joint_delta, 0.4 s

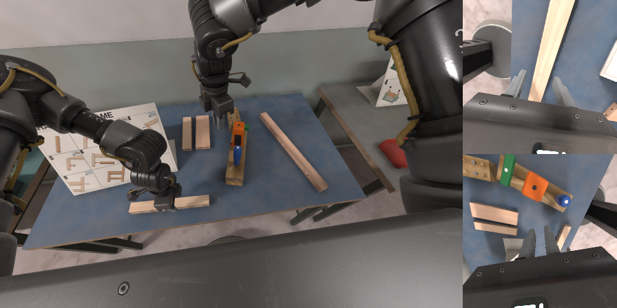R joints 124 -2 -124 96 -51 30 74, 506 -21 269, 0 0 -100, -91 -41 0, 18. L joints 94 17 -126 132 -60 -20 107, 340 168 66, 0 0 -100, 100 -3 0, 54. Torso joints 733. Base. Camera 121 -10 657, 55 -8 -83, -14 -99 0

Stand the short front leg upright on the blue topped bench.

R500499500499500501500500 L461507490458510478450500 B500500500
